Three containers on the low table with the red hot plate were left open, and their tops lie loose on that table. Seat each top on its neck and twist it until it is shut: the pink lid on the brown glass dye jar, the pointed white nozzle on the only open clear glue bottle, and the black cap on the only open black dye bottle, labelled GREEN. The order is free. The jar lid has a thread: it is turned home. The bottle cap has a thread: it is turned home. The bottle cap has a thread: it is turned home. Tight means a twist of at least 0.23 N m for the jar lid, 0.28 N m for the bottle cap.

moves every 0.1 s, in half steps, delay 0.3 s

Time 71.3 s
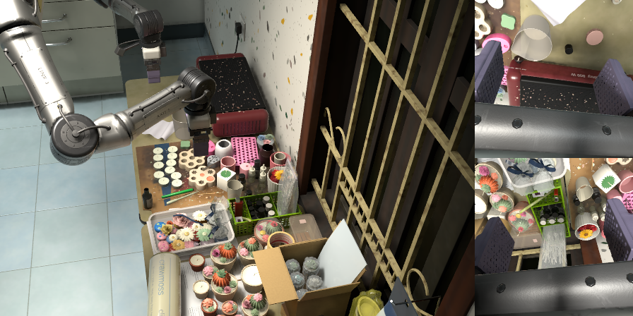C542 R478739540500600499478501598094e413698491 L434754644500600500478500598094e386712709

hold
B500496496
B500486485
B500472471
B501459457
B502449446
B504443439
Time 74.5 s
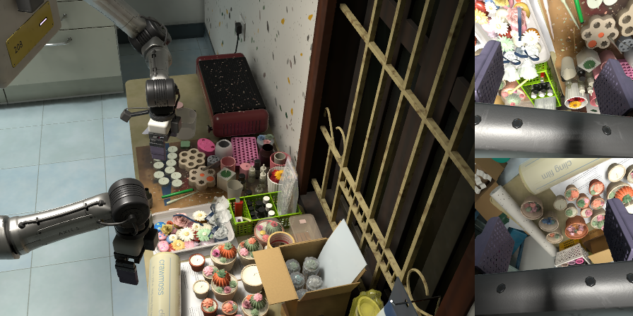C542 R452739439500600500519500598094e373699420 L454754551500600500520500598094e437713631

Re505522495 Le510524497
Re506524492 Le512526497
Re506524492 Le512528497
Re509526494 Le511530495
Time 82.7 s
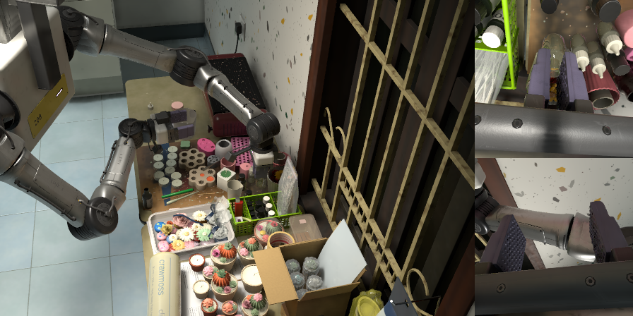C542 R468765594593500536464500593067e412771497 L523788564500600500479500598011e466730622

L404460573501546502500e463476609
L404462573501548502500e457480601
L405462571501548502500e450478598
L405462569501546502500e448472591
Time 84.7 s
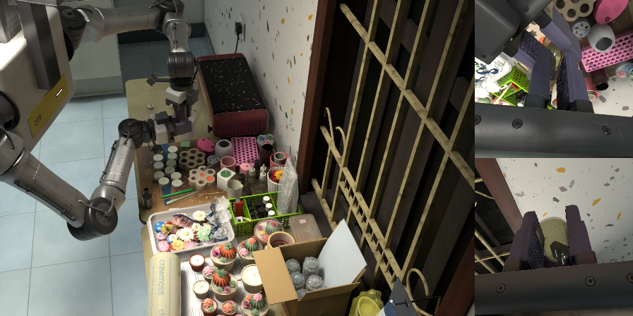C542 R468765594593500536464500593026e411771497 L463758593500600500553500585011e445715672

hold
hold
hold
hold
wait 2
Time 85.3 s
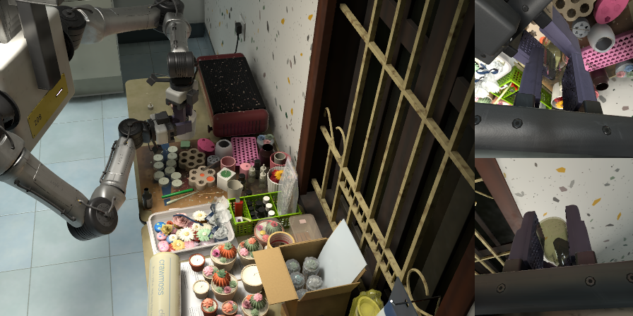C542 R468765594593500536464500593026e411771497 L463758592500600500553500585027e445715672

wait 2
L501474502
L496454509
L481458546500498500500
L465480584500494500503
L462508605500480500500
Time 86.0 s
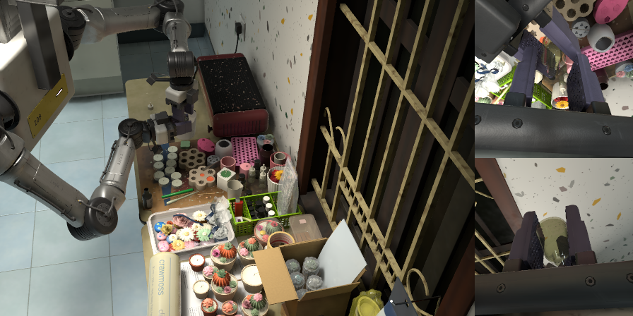C542 R468765594593500536464500593026e411771497 L463756593500600500553500585033e446714672

L464532613501466502500
L467544610501458502500
L466546606500458500500
L460546604500458500500
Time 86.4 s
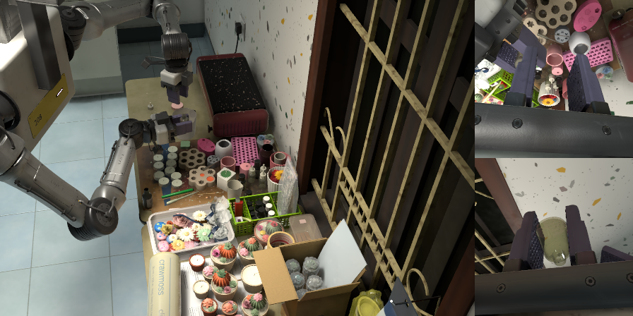C542 R468765594593500536464500593026e412771497 L458751608501600500547500588033e432707685

L449546603500458500504
L441546598500458500500
L437548596502458499500e409442510
L437552589502460499500e422452504
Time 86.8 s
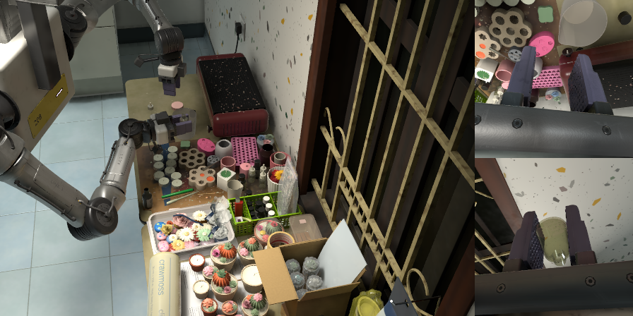C542 R468765594593500536464500593026e411771497 L451760628500600500522500598036e406697698

L442560586500462500500e442464499
L450570584500466500500
L460580581500470500503
L468588573500478500500
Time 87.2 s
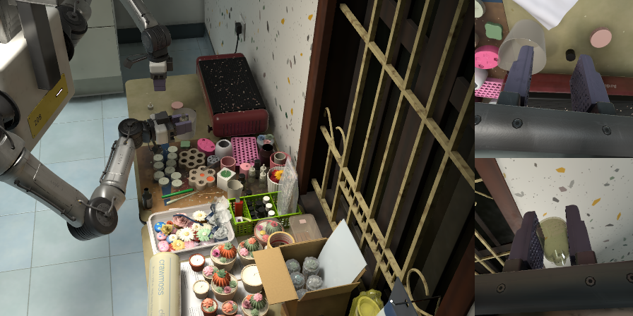C542 R468765594593500536464500593026e411771497 L437772652500600500486500599040e386684701

L472592559500486500500
L480580543
L488558526500498500500
L495530512
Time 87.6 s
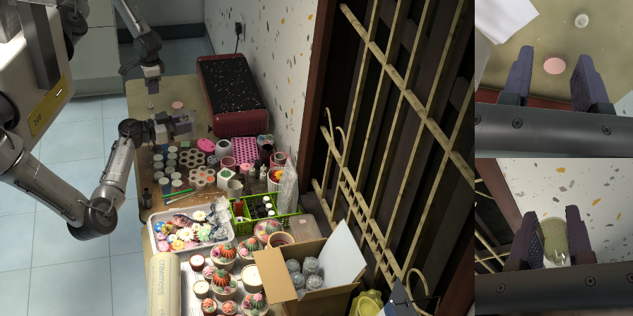C542 R468765594593500536464500593026e411771497 L427789670500600500465500594043e383682701

hold
L500500500
hold
L500502500500500500493
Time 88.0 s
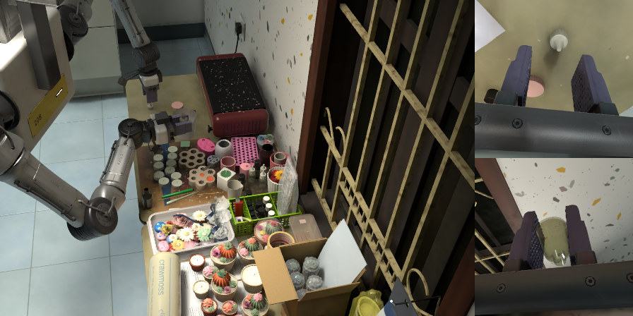C542 R468765594593500536464500593026e411771497 L424802676500600500462500592043e388687701

L499516502
L497530505500500500491
L497538503
L498540501
L499536502
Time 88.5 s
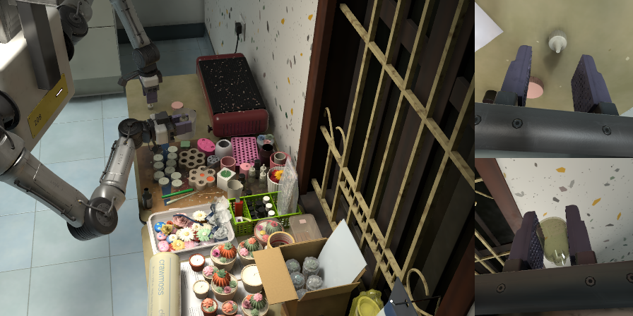C542 R468765594593500536464500593026e411771497 L424803676500600500462500592043e389688701

L500528500
L500518500
L500508500502500499474
hold
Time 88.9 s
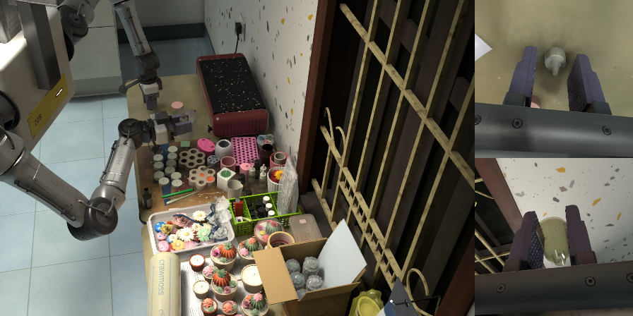C542 R468765594593500536464500593026e411771497 L424812677500600500462500592034e394693700

L500500500500500500500
hold
hold
hold
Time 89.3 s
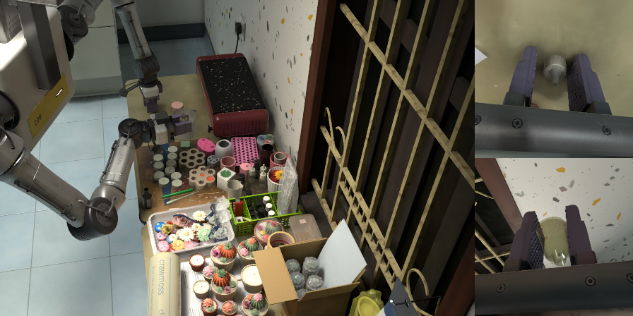C542 R468765594593500536464500593026e411771497 L424815677500600500462500592034e396695700

hold
hold
hold
hold
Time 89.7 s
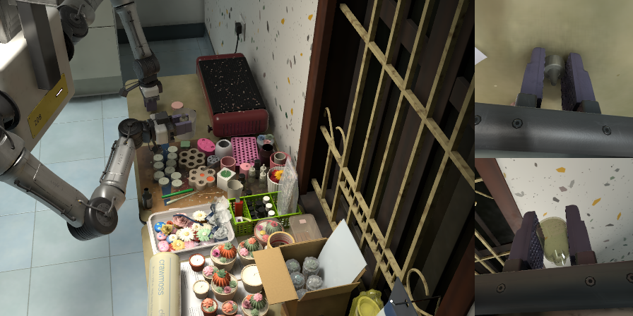C542 R468765594593500536464500593026e411771497 L424815677500600500462500592021e396695700

L501476498
L504448493
L505418488e449454503
L507398481500498500500
L513388472500496500500
R500500500 L518390460499492502500
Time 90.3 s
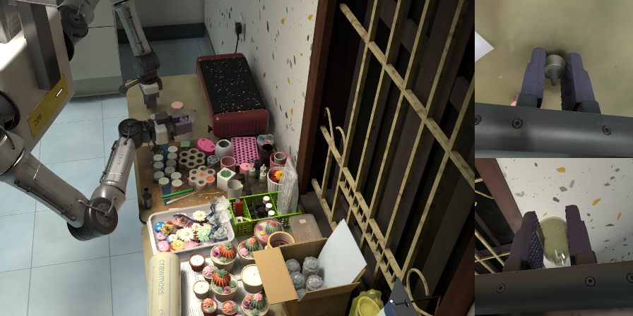C542 R468765594593500536464500593026e411771497 L424809676500600500462500592020e393691701

L526398443498486501500
L535408431500482500500
L545422422500476500500
L556434417500470500500
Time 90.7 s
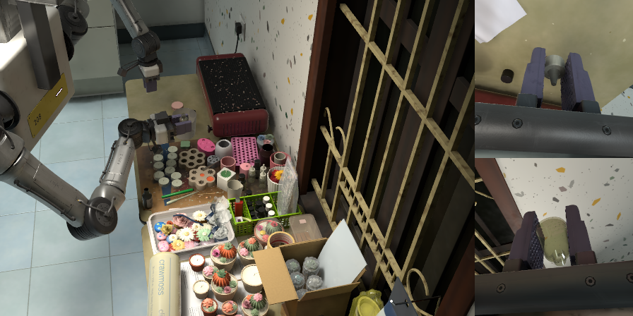C542 R468765594593500536464500593026e411771497 L427786670500600500459500591020e380680700

L565444412500468500500
L571450411498468501500
L568454405498468501500
L560456401500468500500
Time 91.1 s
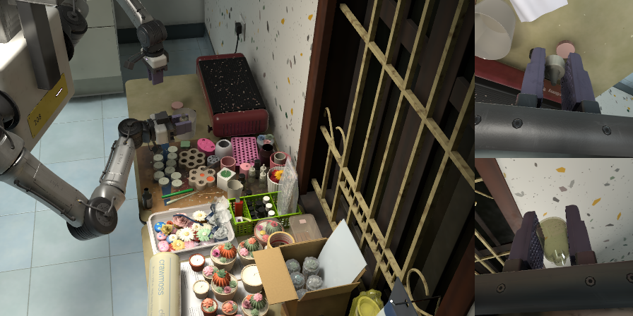C542 R468765594593500536464500593026e411771497 L436768654500600501444500583020e382681701

L549456396500470500500
L540456394499470498500
L531454392499468498500e618542448
L527456391500466500500
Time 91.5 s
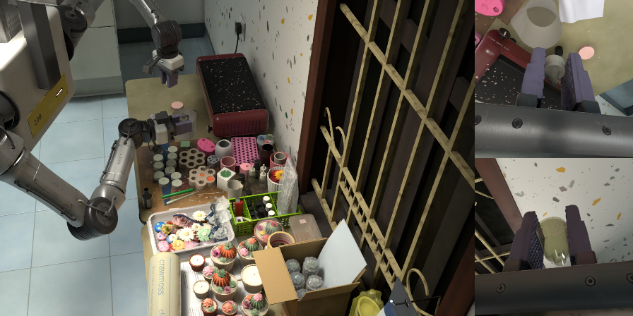C542 R468765594593500536464500593026e411771497 L450758634500600500426499567020e403694699

L527466391500470500500
L528484395498474501500
L526506419500482500500
L521522447500492500500
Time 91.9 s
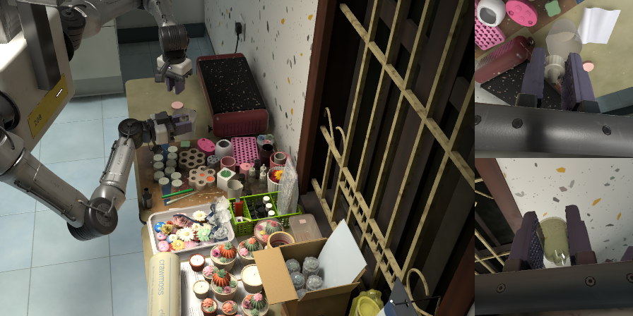C542 R468765594593500536464500593026e411771497 L457748611500600501412500547020e429704688

L510518475
hold
L501500502
hold
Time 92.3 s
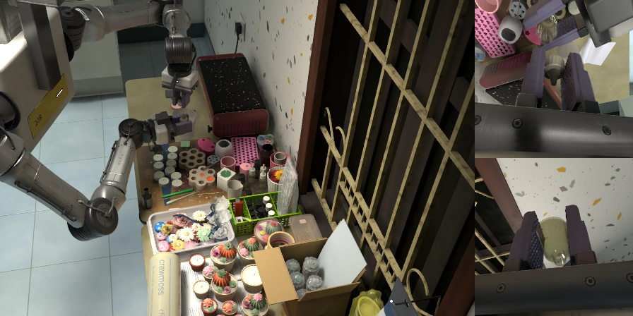C542 R468765594593500536464500593026e412771497 L463748593500600501406500535020e446711673

hold
hold
L501510502491500496500
L502520506482500494500
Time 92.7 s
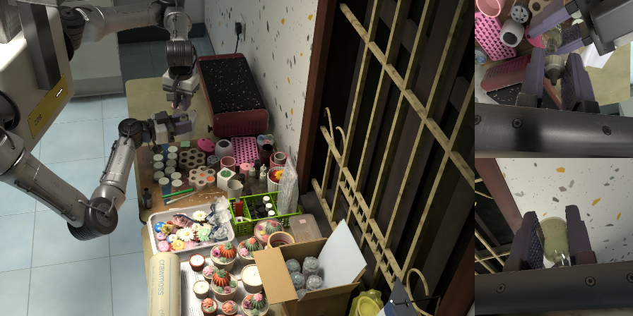C542 R468765594593500536464500593026e412771497 L463749592500600500406500535020e447711672

L502526506481500493500
L501524504486500493500
L500520500491500496500
L499516498
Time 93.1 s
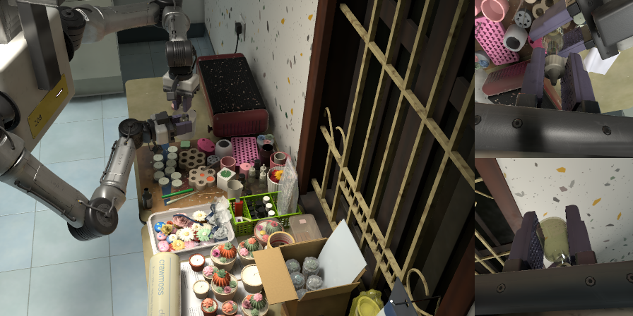C542 R468765594593500536464500593026e412771497 L463751592502600494406504535020e444712675

L501510496
L503504495
L502502493
L502502493
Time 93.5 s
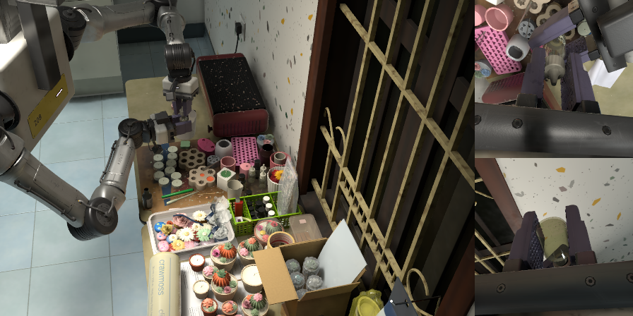C542 R468765594593500536464500593026e412771497 L463755593505599486407510535020e440713678

L502502493
L502502493501500502500
L501504496507500502500
L500504500514500505500
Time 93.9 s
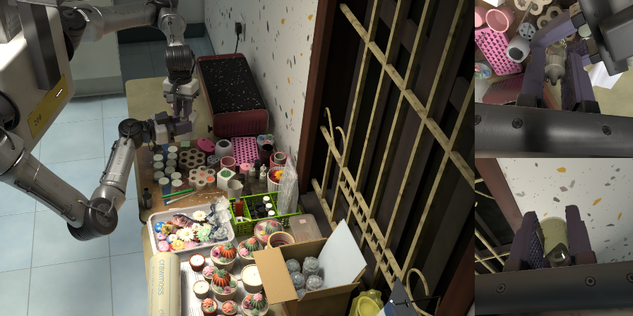C542 R468765594594500535465500594026e411771497 L464756592505599487407510535020e441714677

L499504502516500506500
L499504502516500506500
L499502502
L500500500502500501500
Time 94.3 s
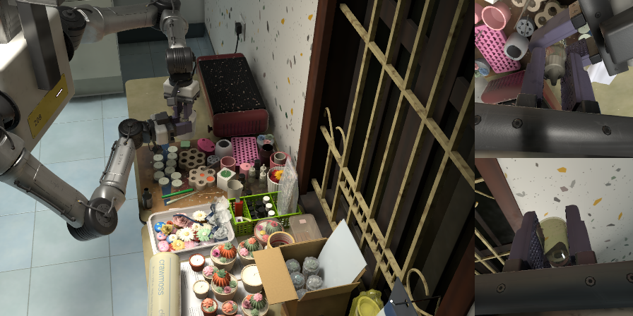C542 R468765594594500535465500594026e411771497 L464756592504600491407507535020e443715675

hold
hold
L500502500
L500506500502504499500
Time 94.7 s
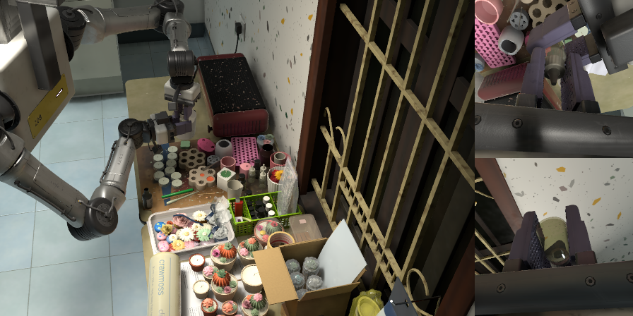C542 R468765594593500536464500593026e411771497 L464757592500600499406501535020e446715672

L500506500502522499500
L499504502501546502500
L499504502501572502500
L501504502502592499500e502488501
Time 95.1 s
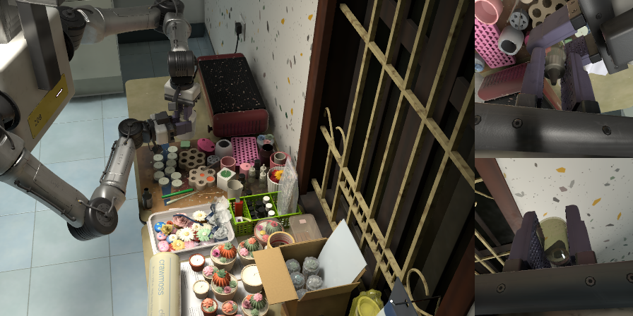C542 R468765594593500536464500593026e411771497 L464757592500600500407500536020e446715672

L500504500502604499500
L500504500500606500500
L500504500500606500500
L498504501502604499500
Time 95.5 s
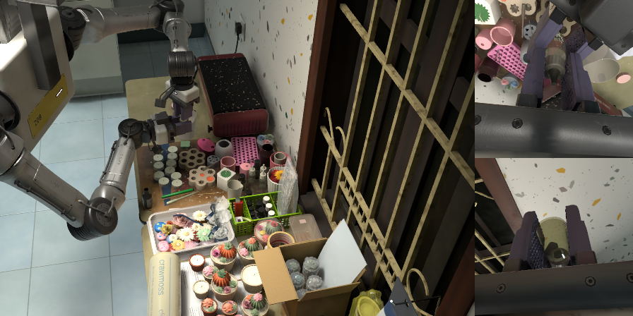C542 R468765594593500536464500593026e411771497 L464757592500600500435500576020e446714672

L500504500502604499500
L500504500500606500500e501490504
L500504500500606500500
L500504500500606500500
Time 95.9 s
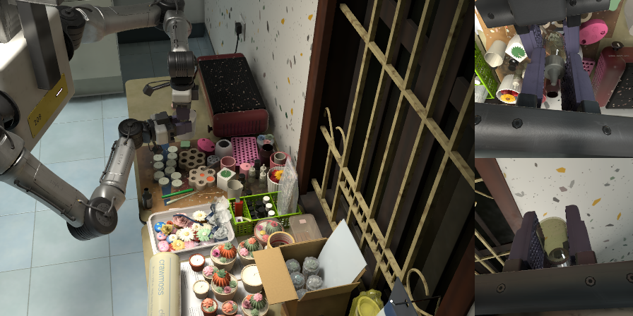C542 R468765594593500536464500593026e411771497 L464757592500600500507500600020e446713672

L500504500500606500500
L500504500500606500500
L500504500500606500500e501488504
L500504500500606500500
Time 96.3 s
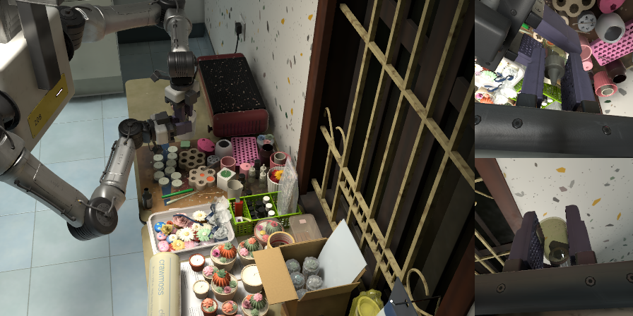C542 R468765594593500536464500593026e411771497 L464758592500600500575500566020e447711672

L500504500500606500500
L498504501500604500500
L498504499501606502500
L498506501501606502500
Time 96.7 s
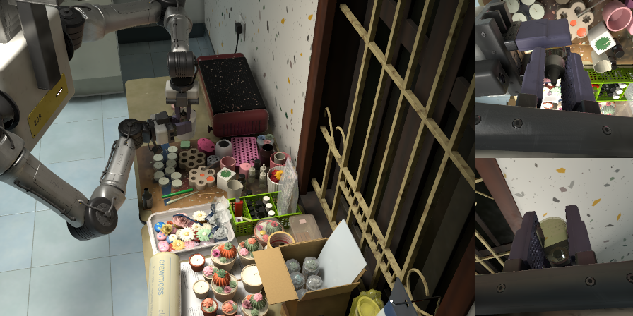C542 R468765594593500536464500593026e411771497 L464758592500600500600500503020e447709672

L500504500499604502500
L500504500499606502500e501490502
L500504500500606500500
L498504501500604500500
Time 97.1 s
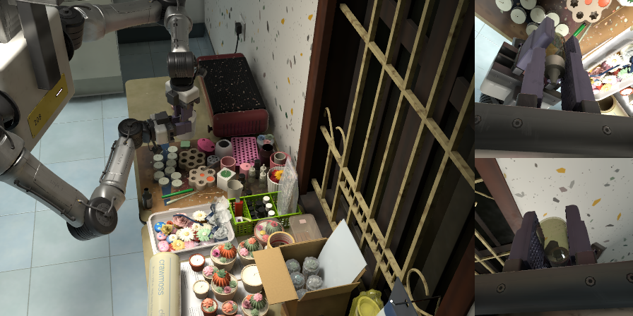C542 R468765594593500536464500593026e411771497 L464758592500600501573500432020e447708672

L498504501501594502500
L498504501501584502500
L498504501501572502500
L498504501501562502500
